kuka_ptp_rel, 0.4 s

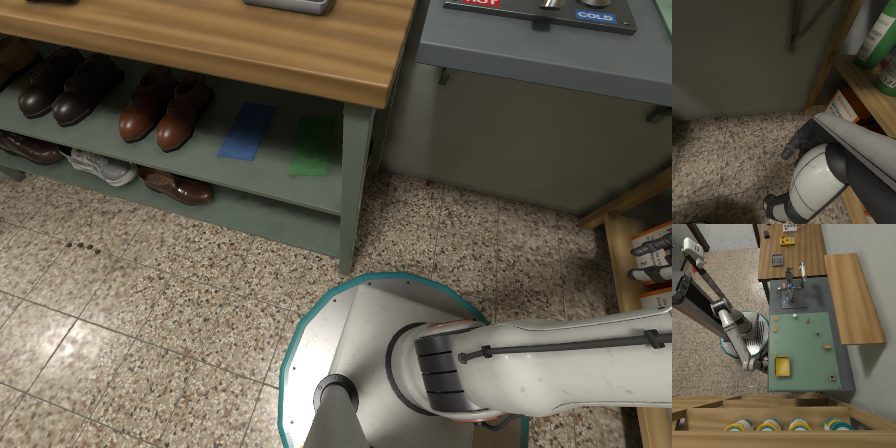R joints 61 14 105 13 68 -59, 404 -363 522, -9 46 -89, 85 -42 -30, 45, tips 21 17 176, 22 106 178, 8 62 106, -14 57 94, -30 55 85. Torso joints 24. Base. Head 20 63. Camera 0 177 1070, 43 16 -89, 34 -94 0

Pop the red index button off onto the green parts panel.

PTP_REL {A1 -4.49, A2 15.67, A3 -9.03, A4 1.28, A5 -0.49, A6 7.63}
GRIP(27.2)
SET_thumb({thumb_x 0.0, thumb_y 9.5, thumb_z 0.0})
SET_index({index_x 0.3, index_y -4.4, index_z -0.4})
